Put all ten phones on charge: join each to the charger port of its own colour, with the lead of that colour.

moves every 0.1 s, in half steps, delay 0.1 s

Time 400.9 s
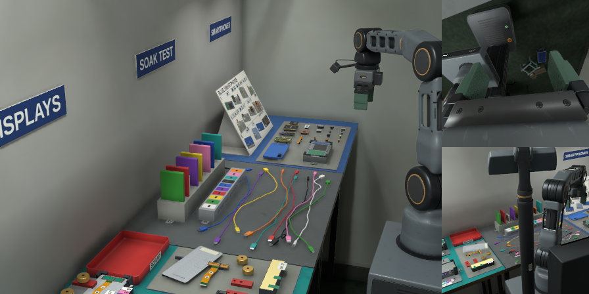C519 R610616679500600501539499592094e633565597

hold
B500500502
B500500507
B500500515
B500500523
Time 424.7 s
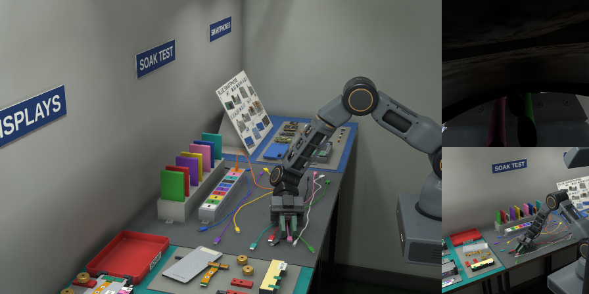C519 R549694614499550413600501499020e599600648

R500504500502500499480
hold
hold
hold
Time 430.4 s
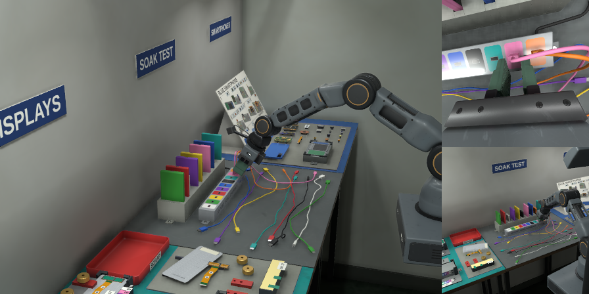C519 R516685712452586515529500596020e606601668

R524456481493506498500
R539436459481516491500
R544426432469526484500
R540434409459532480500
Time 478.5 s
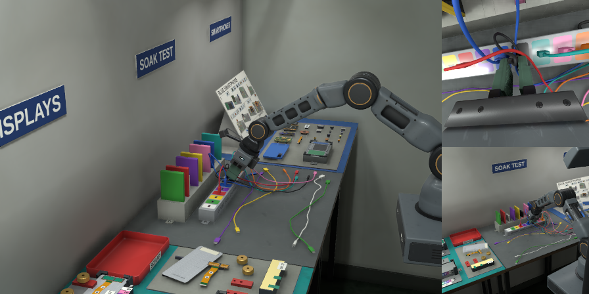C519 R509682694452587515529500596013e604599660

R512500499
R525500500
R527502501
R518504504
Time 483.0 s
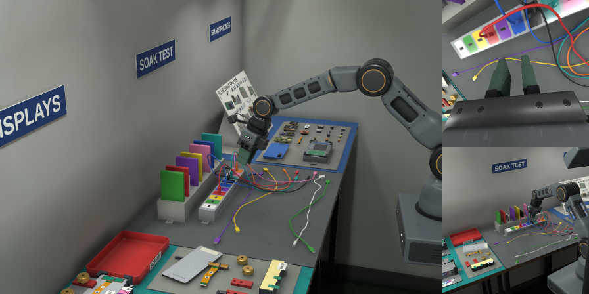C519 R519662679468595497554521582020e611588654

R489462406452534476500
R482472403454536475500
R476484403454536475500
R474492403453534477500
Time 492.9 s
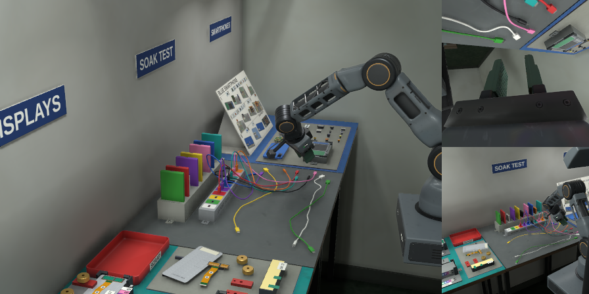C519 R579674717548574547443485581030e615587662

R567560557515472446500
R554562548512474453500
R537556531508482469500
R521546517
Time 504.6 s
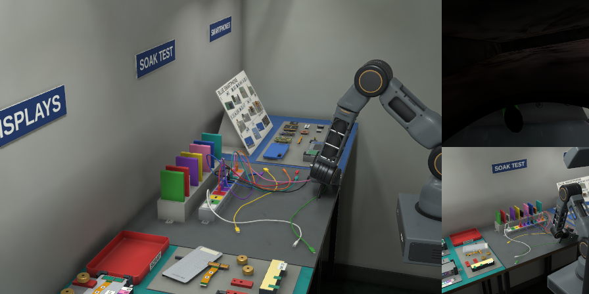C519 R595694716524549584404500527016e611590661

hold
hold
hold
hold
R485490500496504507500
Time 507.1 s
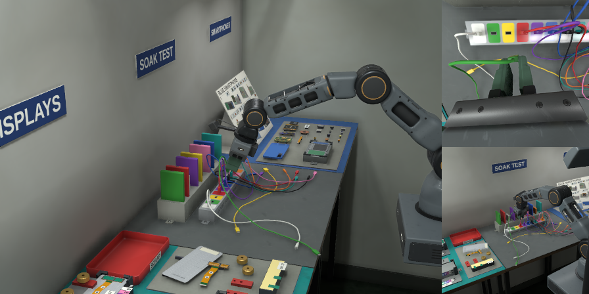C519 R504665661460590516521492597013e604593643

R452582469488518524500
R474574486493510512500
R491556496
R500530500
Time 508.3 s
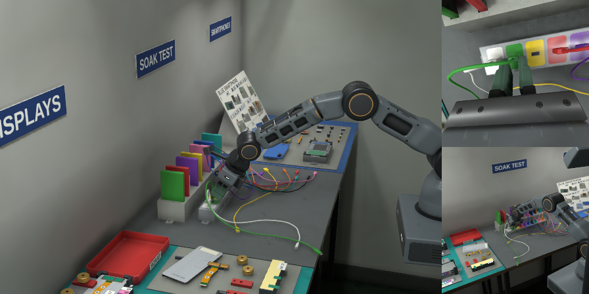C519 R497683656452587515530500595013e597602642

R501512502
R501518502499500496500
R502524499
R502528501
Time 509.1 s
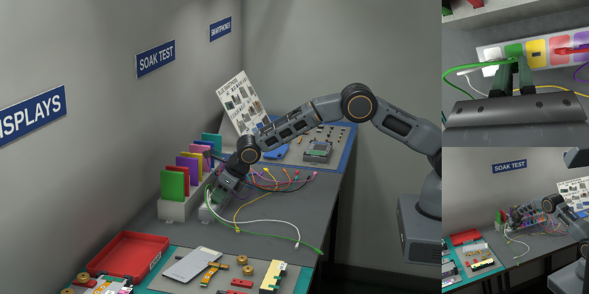C519 R497685656452587515529500596013e597603642

R500504500500500500510
R500502500500500500507
hold
R500500500
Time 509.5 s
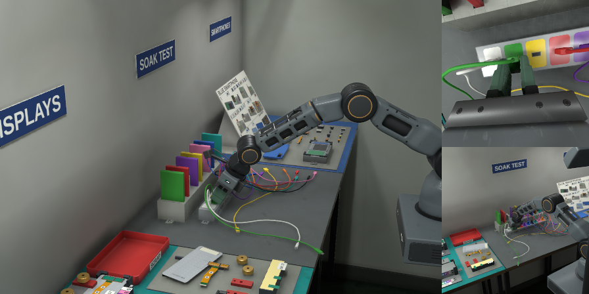C519 R497686656452586515529500596023e597603642

R502496499
R512482497
R521464494
R528448490
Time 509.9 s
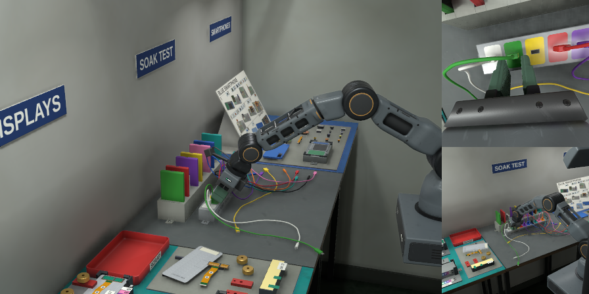C519 R500681656452586515529500596020e599599642

R530444490
R521450492
R508460498
R500478500
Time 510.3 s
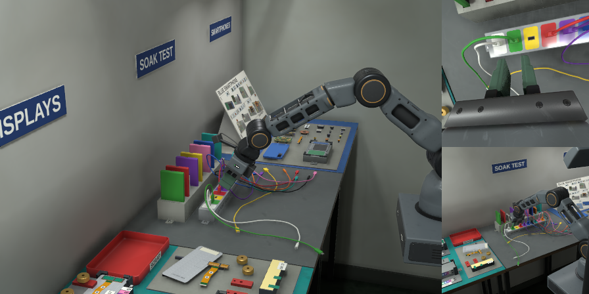C519 R504671654452586515529500596020e605591641

hold
hold
hold
R500496500
R500484500e500484500
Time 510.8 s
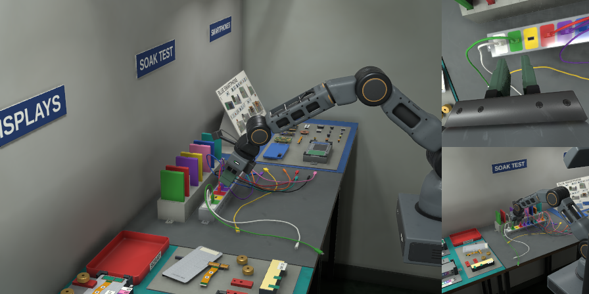C519 R504669654452586515529500596020e605591641

R500466500e500466500
R500454500e500456500
R500448500e502454499
R500450500e502456499
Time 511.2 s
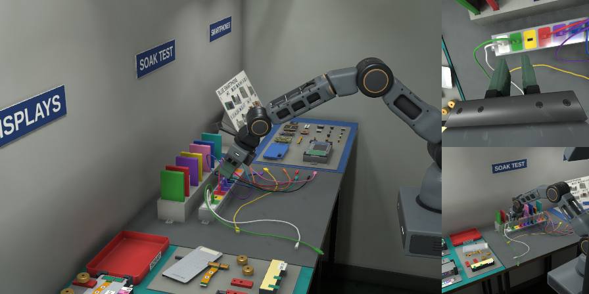C519 R504658654452586515529500596020e606582641

R500460500e500460500
R500466500e498462501
R500472500e496464501
R501484502e496478501
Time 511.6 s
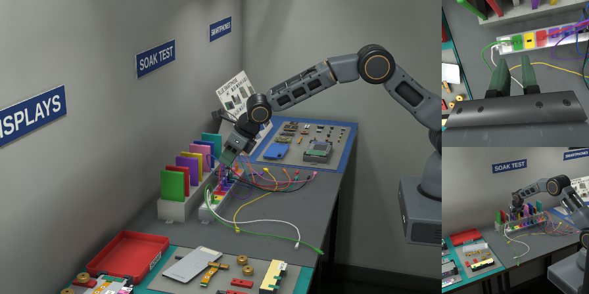C519 R504652654452586515529500596020e605574641

hold
R500502500
hold
hold
hold
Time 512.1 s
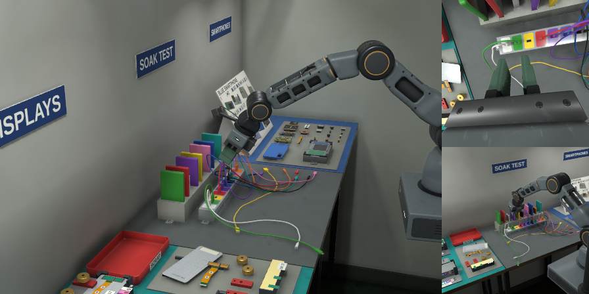C519 R504652654452586515529500596020e605573641

B507500500
B520500500
B535500500
B546500500
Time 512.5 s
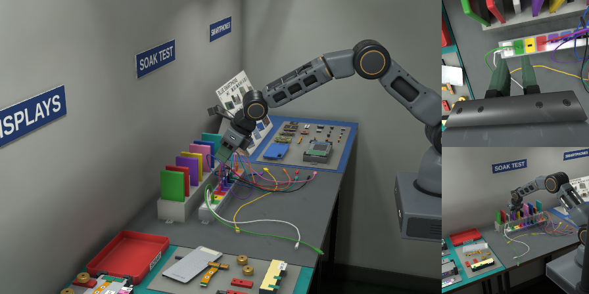C519 R496651656452586515529500596020e597573642

B554500500
R498500501 B557500501
B556500501
B549500500
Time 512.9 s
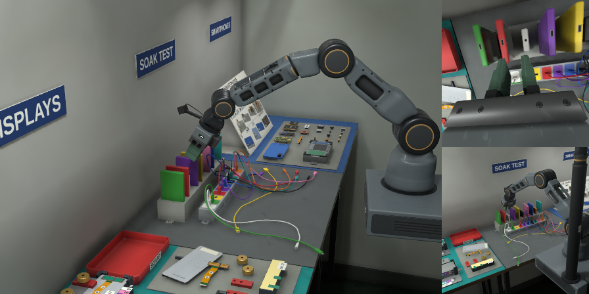C519 R472652661452587515529500596020e574573647

B539500500
B525500500
B511500500
hold
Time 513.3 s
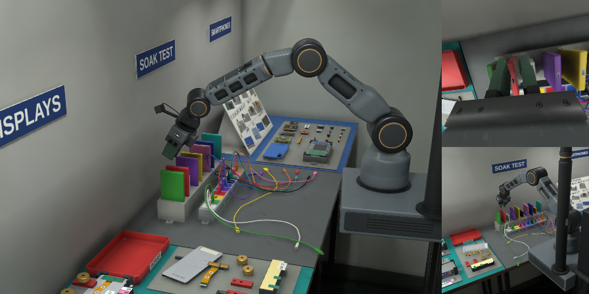C519 R460652663452587515529500596020e562573650

hold
hold
hold
R514486490
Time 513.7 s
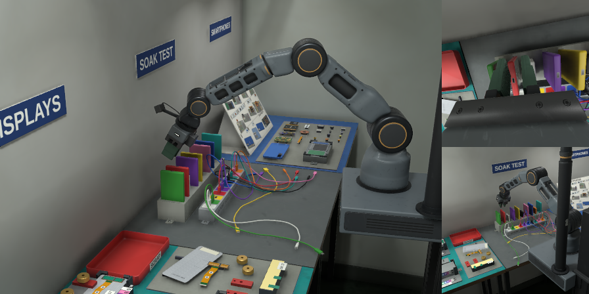C519 R461651663452586515529500596020e562573650

R531474477499500498500
R556478454491504488500
R578492436481506476500
R592506426474508465500
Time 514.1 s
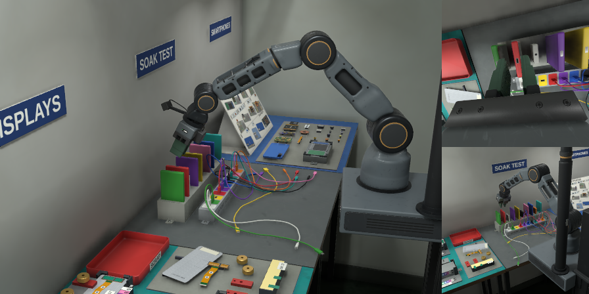C519 R472648654460591510532503595020e569565647

R597514422471510460506
R597520420470510458500
R595526421470510456500
R595530421470510456500
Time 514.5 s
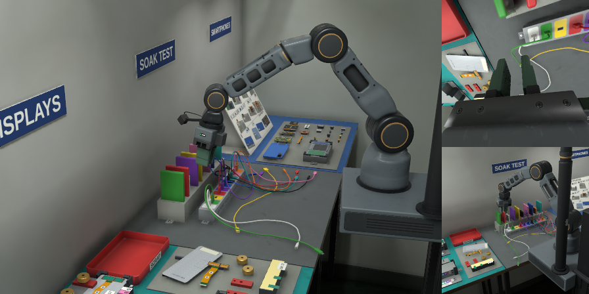C519 R494652638489599492541512590020e574562644

R593530421472510458500
R593532421472510458500
R593536423472510456500
R591540424472512456500
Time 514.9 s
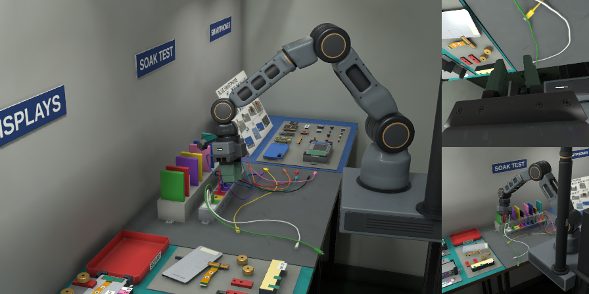C519 R514659621519594472553514584026e574562641

R590542426472512458500
R588546427472514458500
R586548427474514457500
R582552428474516457500
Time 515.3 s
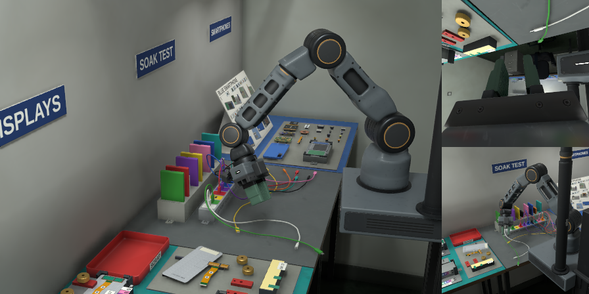C519 R534669606543577453565510575026e569566638

R579554431474518457500
R569556442475518461500
R557558452479516466500
R539550467486512479500
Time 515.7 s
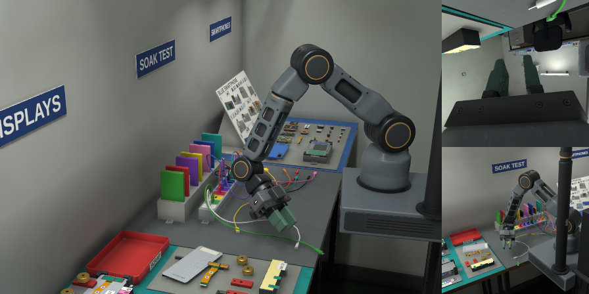C519 R550681593555553436576502565026e559578633

R522540482
R511522493499500498500
hold
hold
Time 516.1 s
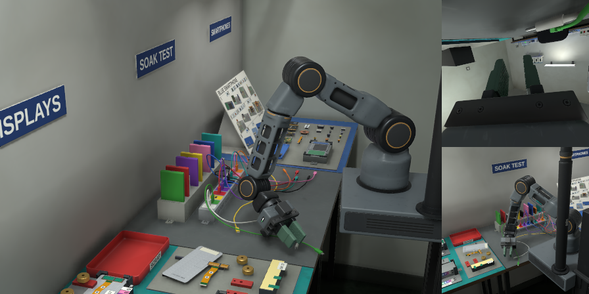C519 R553686591556550433577500564026e556582631

R500500500
R504502501
R528508511
R554514523
R567514528
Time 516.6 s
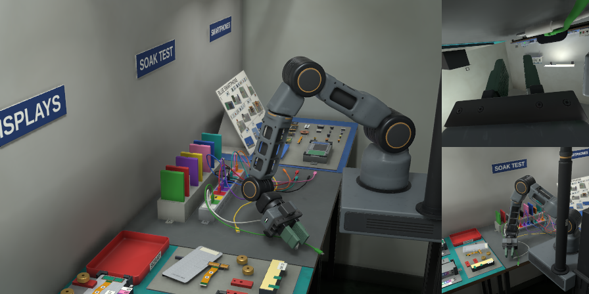C519 R559688593556550433577500564026e557582632

R563514527
R540510516
R512502505500500500500
R500500500
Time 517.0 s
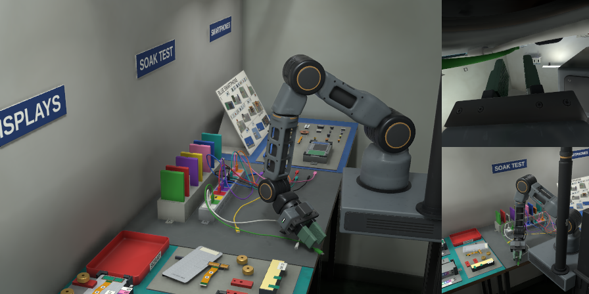C519 R568690597555550433577500564026e557581633

hold
R501502502502500501492
R505508503510500508500
R509514502516500514500
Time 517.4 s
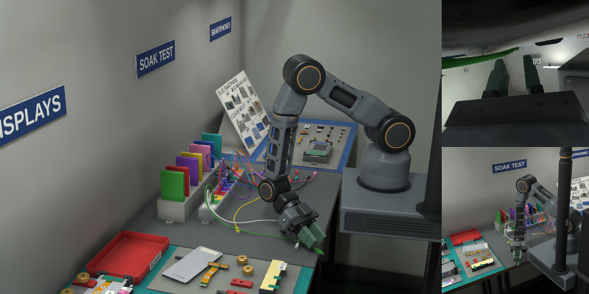C519 R568691597554553435577500564026e557580633

R506516500513500511500
R502516499
R501514502
R501510502
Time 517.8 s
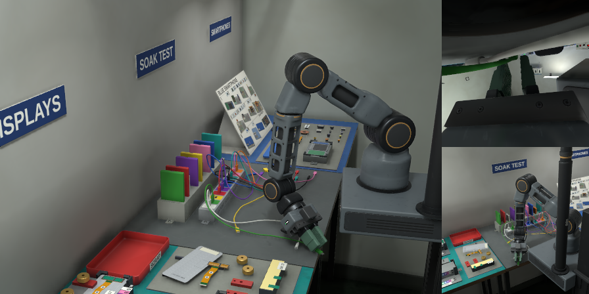C519 R569694597551560438577500564018e558580632

R500506500
R500506500500500500482
hold
hold
hold
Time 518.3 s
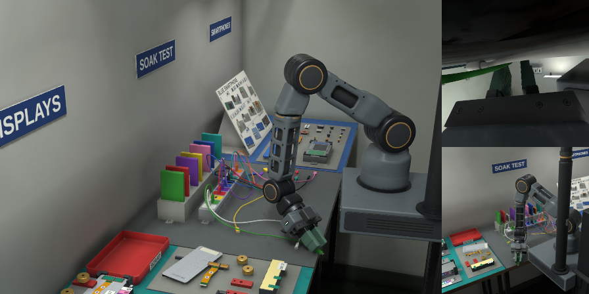C519 R569694597552559438577500564018e557581632

hold
hold
hold
hold
R492490502498494509500
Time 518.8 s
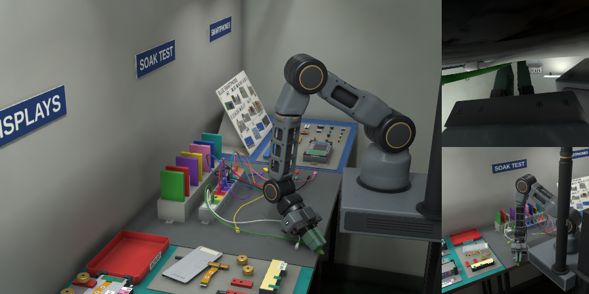C519 R569694598552559438577500564010e557581632

R486470508498486517500
R472452520495472528500
R454442531494462539500
R436440540493456543500
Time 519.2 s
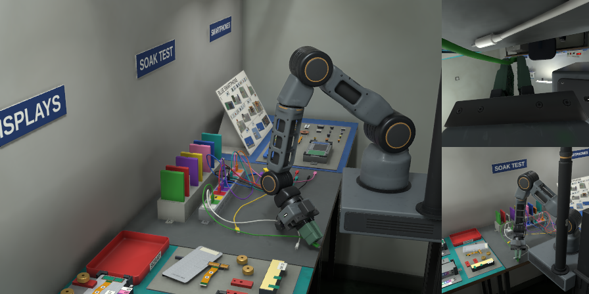C519 R564686601550566444565514575010e565571634

R428442546493456543500
R418446551493456543500
R414448550493456543500
R410450551493458543500
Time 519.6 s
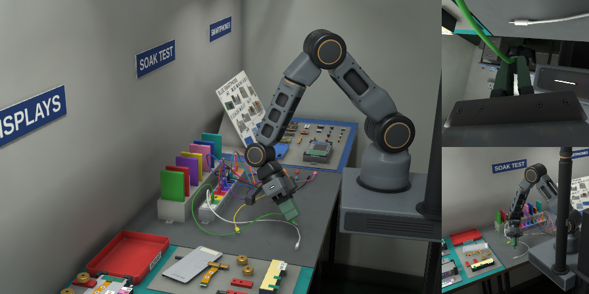C519 R547674611543578455529535589010e572563639

R409454553492458541500
R405456554492458541500
R402458553493460543500
R402460553493460543500
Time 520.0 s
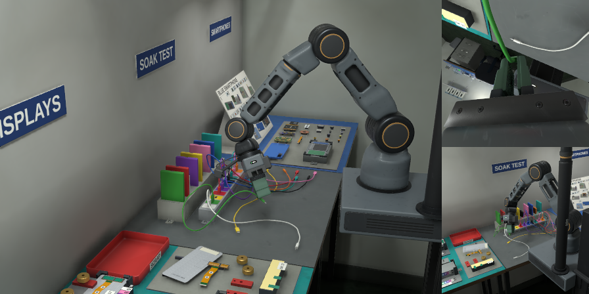C519 R526664622530587462487543589010e573562644

R400464554492458541500
R399466554492458541500
R399468554493460543500
R398470552493460543500
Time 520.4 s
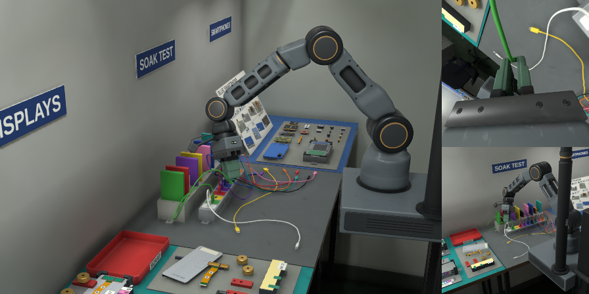C519 R504655633513592463447538576010e569566649

R397474550491458544500
R397478548491458544500
R403484547491460544500
R411492540493460543500
